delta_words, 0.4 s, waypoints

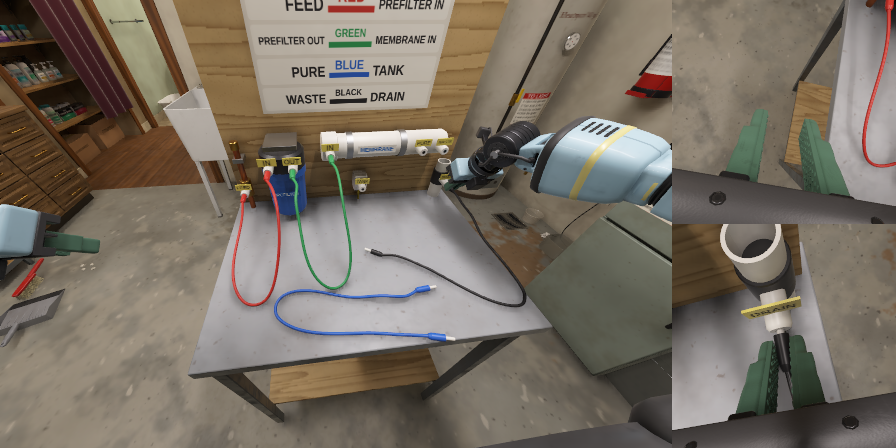R 336 363 551, -6 83 55, 100 1 10, 12. L -373 241 211, -8 82 57, 99 1 12, 28. Base. Head -7 43. Camera 443, 0 68 73, 100 0 0

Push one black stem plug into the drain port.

R left 1 up 1 away 12 tipaway 1 close 11 L down 1 away 1 tipaway 0 B500500500 E501500
